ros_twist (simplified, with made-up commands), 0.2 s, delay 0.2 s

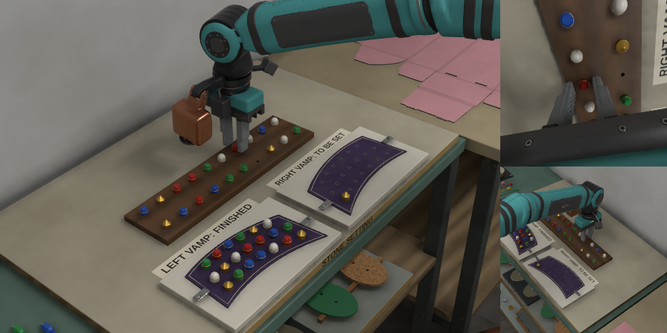R 636 341 851, 0 0 -100, -94 -33 0, 26. Camera -405 901 1648, 70 -40 -59, -51 -86 -3

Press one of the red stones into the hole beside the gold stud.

twist: {linear: {x: 0.000, y: 0.000, z: 0.000}, angular: {x: 0.00, y: 0.00, z: 0.00}}
gripper: {position: 0.026}
